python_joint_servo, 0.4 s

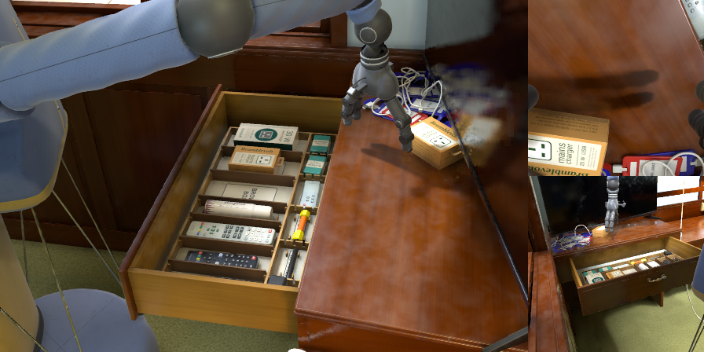R joints 112 22 -118 83 -68 20 27, 915 -103 934, 9 5 -99, -57 82 -1, 143, tips 0 -83 176, 15 82 178, -15 82 178. Torso joints 594. Base. Camera 589 -1397 1823, 4 79 -61, 99 -9 -7
arm.servo_j([1.962, 0.377, -2.065, 1.443, -1.182, 0.343, 0.464])
arm.gripper.move(0.143)
arm.move_thumb(0.000, -0.083, 0.176)
arm.move_index(0.015, 0.082, 0.178)
arm.move_middle(-0.015, 0.082, 0.178)
torso.move(0.594)
base.move(0.000, 0.000, 0.000)

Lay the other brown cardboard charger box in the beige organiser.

arm.servo_j([1.923, 0.275, -2.091, 1.148, -1.189, 0.402, 0.468])
arm.gripper.move(0.144)
arm.move_thumb(0.000, -0.084, 0.176)
arm.move_middle(-0.015, 0.083, 0.178)
